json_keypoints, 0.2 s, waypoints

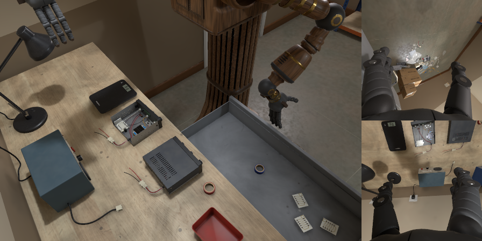R 688 19 728, 0 0 -100, 0 100 0, 126, tips 0 -75 145, 23 74 147, 0 74 147, -23 74 147. L -77 437 135, -49 25 -83, -87 -5 49, 126, tips 0 76 145, 23 -74 147, 0 -74 147, -23 -74 147. Camera 795 880 1147, -34 -55 -76, -80 59 -8
{"right": {"points": [688.6, 19.3, 848.2, 688.5, -53.8, 728.2, 688.5, 92.3, 728.2], "thumb": [0.0, -75.3, 145.1], "index": [23.0, 73.6, 146.7], "middle": [0.0, 73.6, 146.7], "ring": [-23.0, 73.6, 146.7]}, "left": {"points": [-18.6, 406.9, 235.3, -140.7, 433.4, 171.1, -13.8, 441.1, 99.2], "thumb": [0.0, 75.5, 144.7], "index": [23.0, -74.0, 146.7], "middle": [0.0, -73.7, 146.9], "ring": [-23.0, -73.6, 147.1]}}

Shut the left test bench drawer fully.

{"right": {"points": [689.2, 19.9, 848.0, 689.1, -53.2, 728.0, 689.1, 92.9, 727.9]}, "left": {"points": [-37.1, 410.8, 200.6, -147.6, 432.6, 116.6, -10.8, 440.1, 65.8], "thumb": [0.0, 76.1, 145.2], "index": [23.0, -73.6, 146.7], "ring": [-23.0, -73.5, 147.2]}}
